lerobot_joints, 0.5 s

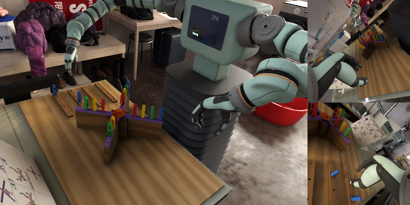R joints 48 81 -71 83 -67 39 120, 478 -415 178, -1 1 -100, 76 65 0, 15, tips 13 20 105, 13 58 106, 5 37 62. L joints 38 87 -33 103 142 -79 -28, 417 336 341, 0 -1 -100, -34 94 -1, 31, tips 12 -18 104, 18 -61 105, 4 -62 105. Torso joints 358. Base. Camera 831 577 703, -56 -62 -55, -78 62 9
{"right_j1.pos": 48.4, "right_j2.pos": 81.1, "right_j3.pos": -70.9, "right_j4.pos": 83.2, "right_j5.pos": -66.6, "right_j6.pos": 39.4, "right_j7.pos": 119.7, "right_grip.pos": 19, "right_thumb_x.pos": 13.0, "right_thumb_y.pos": 19.9, "right_thumb_z.pos": 104.7, "right_index_x.pos": 13.2, "right_index_y.pos": 58.4, "right_index_z.pos": 105.9, "right_middle_x.pos": 5.0, "right_middle_y.pos": 36.8, "right_middle_z.pos": 62.2, "left_j1.pos": 38.3, "left_j2.pos": 87.3, "left_j3.pos": -32.6, "left_j4.pos": 102.8, "left_j5.pos": 141.7, "left_j6.pos": -78.5, "left_j7.pos": -28.4, "left_grip.pos": 38, "left_thumb_x.pos": 12.1, "left_thumb_y.pos": -17.7, "left_thumb_z.pos": 104.4, "left_index_x.pos": 18.1, "left_index_y.pos": -60.8, "left_index_z.pos": 105.1, "left_middle_x.pos": 3.6, "left_middle_y.pos": -61.6, "left_middle_z.pos": 105.0, "t1.pos": 357.9, "forward.pos": 0.0, "left.pos": 0.0, "turn_left.pos": 0.0}

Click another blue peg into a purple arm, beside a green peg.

{"right_j1.pos": 54.3, "right_j2.pos": 72.2, "right_j3.pos": -83.1, "right_j4.pos": 66.7, "right_j5.pos": -78.5, "right_j6.pos": 23.4, "right_j7.pos": 162.4, "right_grip.pos": 19, "right_thumb_x.pos": 13.4, "right_thumb_y.pos": 20.1, "right_thumb_z.pos": 104.7, "right_index_x.pos": 13.1, "right_index_y.pos": 58.2, "right_index_z.pos": 105.9, "right_middle_x.pos": 4.7, "right_middle_y.pos": 37.0, "right_middle_z.pos": 61.9, "left_j1.pos": 38.3, "left_j2.pos": 87.3, "left_j3.pos": -32.6, "left_j4.pos": 102.8, "left_j5.pos": 141.8, "left_j6.pos": -78.6, "left_j7.pos": -28.3, "left_grip.pos": 38, "left_thumb_x.pos": 12.2, "left_thumb_y.pos": -17.5, "left_thumb_z.pos": 104.5, "left_index_x.pos": 18.1, "left_index_y.pos": -60.1, "left_index_z.pos": 105.1, "left_middle_x.pos": 3.6, "left_middle_y.pos": -61.7, "left_middle_z.pos": 105.0, "t1.pos": 357.9, "forward.pos": 0.0, "left.pos": 0.0, "turn_left.pos": 0.0}
